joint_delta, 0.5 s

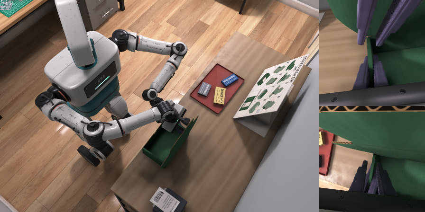R joints 104 1 -100 67 -77 63 -117, 560 119 103, 23 34 -91, 7 -94 -33, 23. L joints 78 38 -94 122 -158 85 -88, 550 126 33, 80 3 -60, 4 -100 0, 9. Torso joints 297. Base. Camera 795 -418 1348, -28 39 -88, 79 62 2

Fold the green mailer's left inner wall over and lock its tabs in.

R500500500500500500501492 L493504490502481494503499
